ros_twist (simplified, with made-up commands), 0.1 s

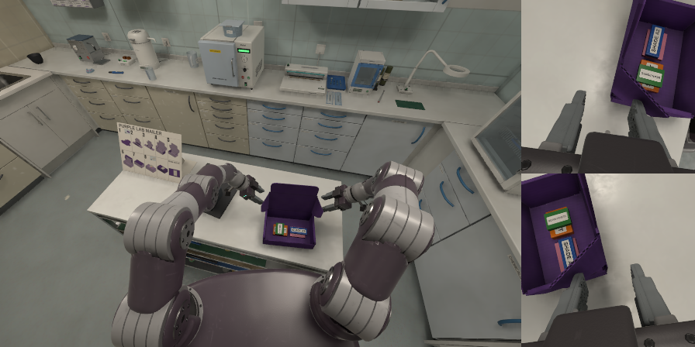R 459 -329 176, 23 54 -81, 95 -32 5, 52. L 516 -41 177, -1 -59 -81, -99 9 -5, 51. Base. Camera 16 -6 957, 63 -4 -77, -7 -100 0

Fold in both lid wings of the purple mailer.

right_twist: {linear: {x: 0.042, y: 0.116, z: -0.017}, angular: {x: -0.05, y: 0.01, z: 0.45}}
right_gripper: {position: 0.052}
left_twist: {linear: {x: -0.014, y: -0.130, z: -0.014}, angular: {x: 0.06, y: -0.02, z: -0.40}}
left_gripper: {position: 0.052}
cmd_vel: {linear: {x: 0.000, y: 0.000}, angular: {z: 0.00}}
